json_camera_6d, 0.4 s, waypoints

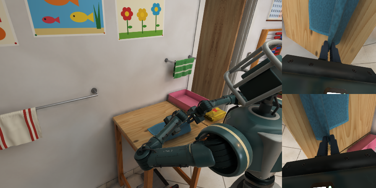R 344 193 1134, -27 57 78, -45 -79 42, 9. L 161 242 1031, -28 57 77, 44 79 -42, 7. Base. Camera 762, 1 -90 -43
{"right": {"position": [0.344, 0.193, 1.134], "rotation": [-0.850, 0.238, -0.469, -0.451, -0.790, 0.416], "gripper": 0.009}, "left": {"position": [0.161, 0.242, 1.031], "rotation": [0.851, -0.221, 0.476, 0.441, 0.792, -0.422], "gripper": 0.007}, "base": [0.000, 0.000, 0.000]}

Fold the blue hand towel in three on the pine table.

{"right": {"position": [0.312, 0.169, 1.177], "rotation": [-0.848, 0.240, -0.473, -0.507, -0.627, 0.592], "gripper": 0.008}, "left": {"position": [0.133, 0.219, 1.071], "rotation": [0.851, -0.220, 0.478, 0.498, 0.630, -0.596], "gripper": 0.008}, "base": [0.000, 0.000, 0.000]}
